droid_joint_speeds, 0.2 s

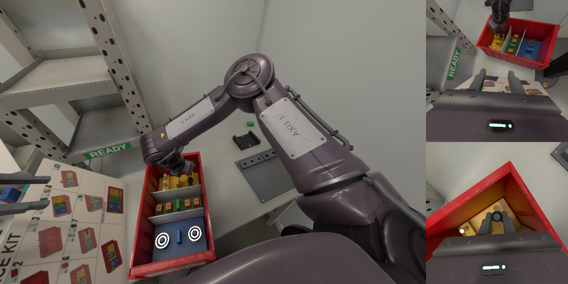R joints 109 3 -127 94 -68 -1 40, 512 -75 94, 29 -27 -92, -68 -73 1, 23. L joints 98 88 -71 119 -77 35 -136, 423 260 335, 22 -60 -77, -97 -7 -23, 50. Torso joints 787. Base. Head -24 45. Camera 130 -31 644, 64 -29 -71, -41 -91 0

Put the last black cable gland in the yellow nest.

[-0.11, 0.00, -0.08, -0.10, 0.08, -0.07, -0.07, 1.00, 0.00, 0.00, 0.00, 0.00, 0.00, 0.00, 0.00, 0.55, 0.000, 0.000, 0.000, 0.00, 0.00, 0.00]
